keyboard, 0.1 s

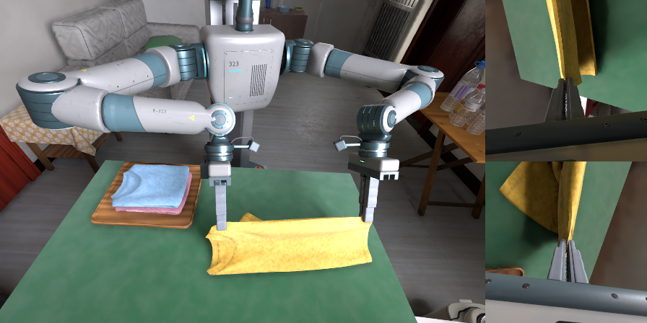R -29 496 289, 5 83 -55, 7 -55 -83, 4. L 358 498 324, 5 83 -56, -8 56 83, 4. Camera 1372, 3 69 72, 100 -5 0

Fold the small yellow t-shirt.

R> a1 f8 w8 x3 L> f7 w7 x4
